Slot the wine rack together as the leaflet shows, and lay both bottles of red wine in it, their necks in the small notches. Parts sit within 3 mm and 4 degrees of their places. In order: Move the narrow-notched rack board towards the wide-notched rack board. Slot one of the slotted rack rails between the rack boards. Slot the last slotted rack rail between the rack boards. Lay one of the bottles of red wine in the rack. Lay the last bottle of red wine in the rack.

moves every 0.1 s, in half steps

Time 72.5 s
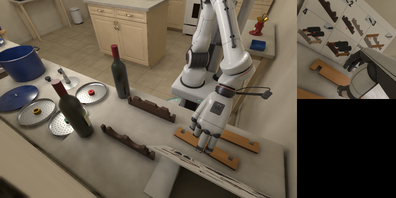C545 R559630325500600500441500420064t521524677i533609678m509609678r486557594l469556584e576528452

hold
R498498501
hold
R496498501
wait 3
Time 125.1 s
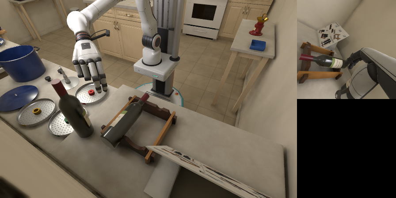C545 R446600380511594466533465412092t521510677i534623679m509623679r486557594l470556585e488532507

R454498516508520471500
R454498513508520471500
R455496510508520471500
R457498506509520473500
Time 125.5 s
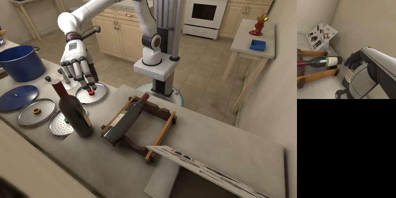C545 R436600382527591469511466407092t521510677i534623679m509623679r486557594l470556585e482534505

R456498502509520473500
R455496497508520471500
R457498493508520471500
R457498490507520474500
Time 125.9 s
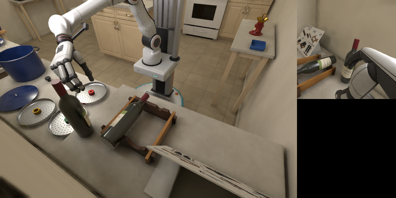C545 R427600382543586471490472404092t521510677i534623679m509623679r486557594l470556585e475538501

R459498486506522472500
R460498481506522472500
R459500476506520472500
R460500468508520471500
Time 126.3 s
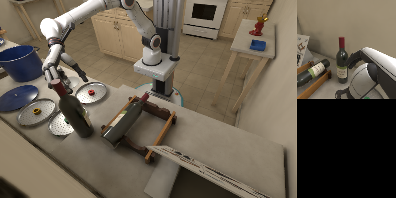C545 R419599377556577468470483406092t521510677i534623679m509623679r486557594l470556585e467543496

R463500463508522471500
R466500453506522472500
R470504445506520475500
R483512432504514482500
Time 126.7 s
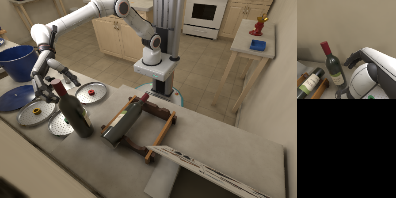C545 R411599367566566464454497411092t521510677i534623679m509623679r486557594l470556585e459552489

R497518424503510490500
R510522439
R519520465
R515508486
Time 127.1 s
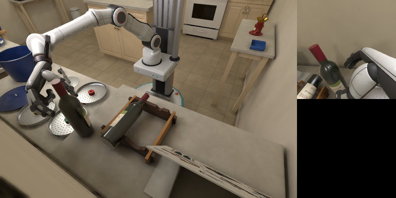C545 R412604354568563462451501413092t521510677i534623679m509624679r486557594l470556585e457559481

R508500497
hold
hold
hold
hold
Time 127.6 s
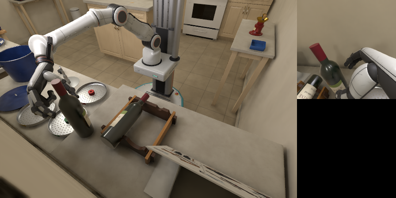C545 R413605353567563461450500413092t521510677i534623679m509624679r486557594l470556585e457558481

hold
R503498500
hold
hold
hold
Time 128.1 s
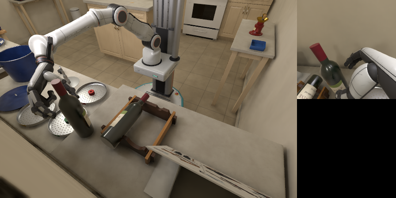C545 R413605353567563461450500413092t521510677i534623679m509624679r486557594l470556585e458558481

R515510493499500498500
R532522485
R541530481
R538528480
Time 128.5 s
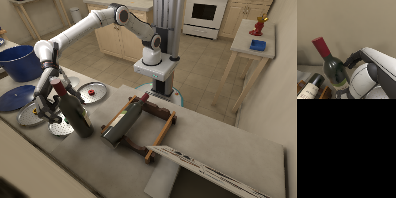C545 R419610350568563461450500413092t521510677i534623679m509624679r486557594l470556585e460557480

R535526483498500501500
R527522486
R515510493
hold
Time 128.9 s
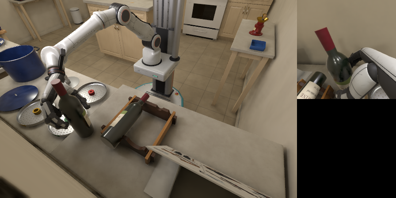C545 R424614347567563461450500413092t521510677i534623679m509624679r486557594l470556585e462557479

hold
R501498504t500503500i500499500m500497500
Rt500508500i500494500m500491500
Rt500512500i500490500m500488500
Rt500511500i500490500m500487500
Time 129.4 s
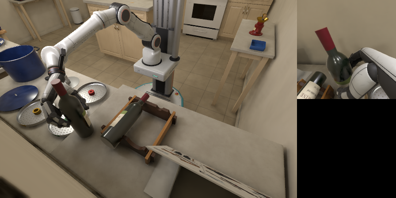C545 R424614347567563461450500413074t521520677i534615679m509614679r486557594l470556585e462556479

Rt500510500i500489500
Rt500509500i500501500m500500499
Rt500504499i500498499m500496498r500500499l500500499
Rt501516497i499491498m500489497r500500496l500500497
